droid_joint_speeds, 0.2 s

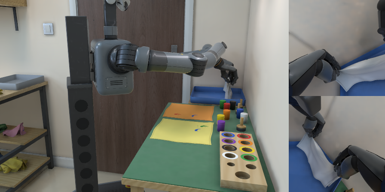R joints 77 26 -56 62 -144 66 -120, 742 32 888, 22 6 -97, 97 -11 21, 0, tips 17 46 120, 25 58 124, 6 58 124, -13 53 121. L joints 65 31 -41 54 44 -52 14, 834 183 889, 22 3 -97, -94 27 -20, 0, tips 14 -45 120, 24 -57 124, 6 -58 124, -13 -53 121. Torso joints 530. Base. Camera -150 -1302 1220, 26 93 -26, 96 -27 -1

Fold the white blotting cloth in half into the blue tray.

[-0.05, 0.01, -0.06, 0.15, -0.06, 0.05, 0.15, 0.99, 0.000, 0.000, 0.000, 0.000, 0.000, 0.000, 0.000, 0.000, 0.000, 0.000, 0.000, 0.000, -0.17, 0.20, -0.10, 0.34, 0.03, -0.01, 0.16, 1.00, 0.000, 0.000, 0.000, 0.000, 0.000, 0.000, 0.000, 0.000, 0.000, 0.000, 0.000, 0.000, -0.003, 0.000, 0.000, 0.00]
